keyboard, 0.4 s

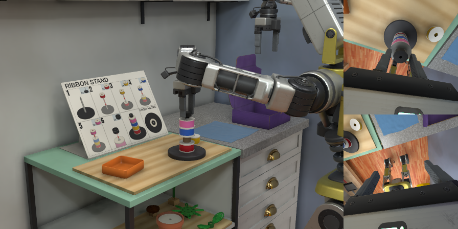R 366 167 1657, 0 100 0, 70 0 72, 110. L 54 371 1476, 0 100 0, 56 0 83, 44. Base. Camera 1412, 0 25 97, 100 0 0

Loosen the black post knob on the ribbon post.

L> x24
